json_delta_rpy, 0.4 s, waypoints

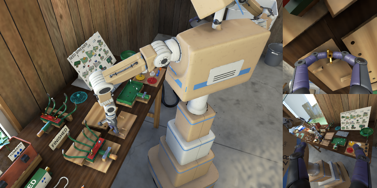R 339 -123 1351, 7 91 -40, 86 -26 -44, 126, tips 0 -74 146, 0 74 147. L 123 528 830, 0 0 -100, 97 25 0, 11, tips 0 14 129, 0 -14 130. Base. Camera -689 665 1955, 66 -27 -71, -39 -92 -1

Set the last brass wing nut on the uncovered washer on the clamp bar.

{"right": {"rotation": {"roll": 0.1, "pitch": 0.0, "yaw": 0.0}, "index": {"index_x": 0.0, "index_y": -0.1, "index_z": 0.0}}, "left": {"position": {"x": -9.1, "y": 11.2, "z": 134.4}, "rotation": {"roll": -0.5, "pitch": 0.3, "yaw": 10.5}, "grip": 0.00, "thumb": {"thumb_x": 0.0, "thumb_y": -15.7, "thumb_z": -10.4}, "index": {"index_x": 0.0, "index_y": 23.5, "index_z": -16.3}}, "base": {"forward": 0.0, "left": 0.1, "turn_left": 0.0}}
